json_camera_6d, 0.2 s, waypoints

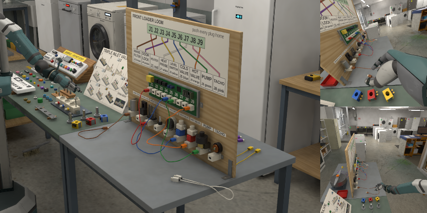R -441 -94 2638, 75 44 49, 34 38 -86, 19, tips 15 23 124, 15 70 125, 7 44 74. Base. Camera 995, -1 -94 -33
{"arm": {"position": [-0.441, -0.094, 2.638], "rotation": [0.568, -0.811, -0.140, 0.335, 0.383, -0.861], "gripper": 0.019, "thumb": [0.015, 0.023, 0.124], "index": [0.015, 0.070, 0.125], "middle": [0.007, 0.044, 0.074]}, "base": [0.000, 0.000, 0.000]}

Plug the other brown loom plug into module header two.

{"arm": {"position": [-0.423, -0.032, 2.632], "rotation": [0.555, -0.824, -0.118, 0.328, 0.347, -0.878], "gripper": 0.019, "thumb": [0.015, 0.023, 0.124], "index": [0.015, 0.070, 0.125], "middle": [0.007, 0.044, 0.073]}, "base": [0.000, 0.000, 0.000]}
